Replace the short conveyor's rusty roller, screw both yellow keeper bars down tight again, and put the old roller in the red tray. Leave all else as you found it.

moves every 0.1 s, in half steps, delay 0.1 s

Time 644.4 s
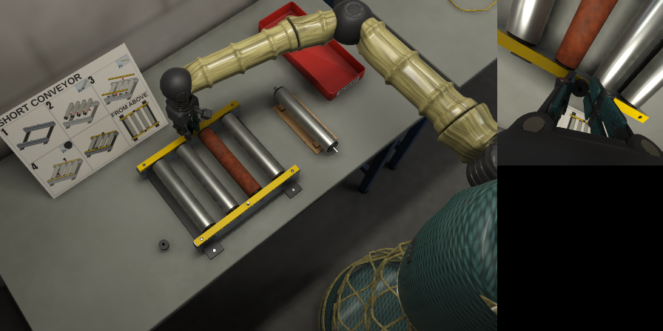C565 R452816421501600500457500410025e564748464

R498500499501398503500e502504501
R500500500500412500500
R500500500500452500500
hold
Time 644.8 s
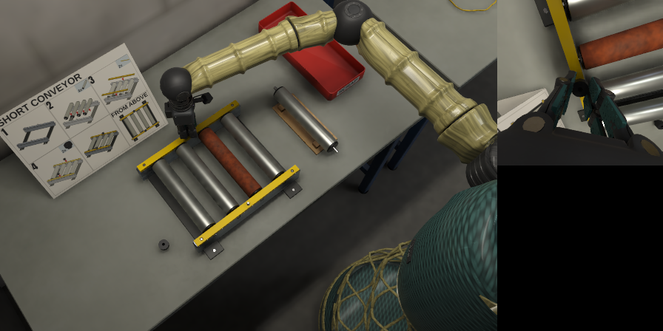C565 R452816421500600500515500401025e564749464

hold
R498500499500544500514
R498500499500586500500e500504500
R500498500500602500500
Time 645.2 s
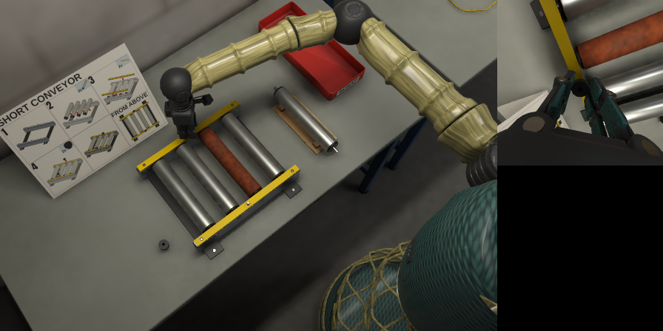C565 R452816421500600500483500401040e564749464

R501498498500602500500
R501498498500602500500
R499500497500604500500e500502500
R500500500500604500500
